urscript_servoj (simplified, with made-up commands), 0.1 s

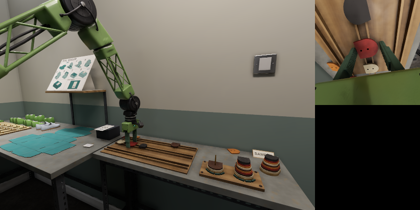R joints -13 43 109 0 29 76, 802 175 19, -1 0 -100, -89 -46 1, 62. Torso joints 592. Base. Camera 408 -524 357, 65 75 -14, 76 -65 -2
servoj([-0.2313, 0.7528, 1.8973, 0.0035, 0.4980, 1.3247])
rq_move(102)
set_torso([0.592])
set_base([0.000, 0.000, 0.0000])

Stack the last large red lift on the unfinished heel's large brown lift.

rq_move(144)
set_base([0.000, 0.000, 0.0001])
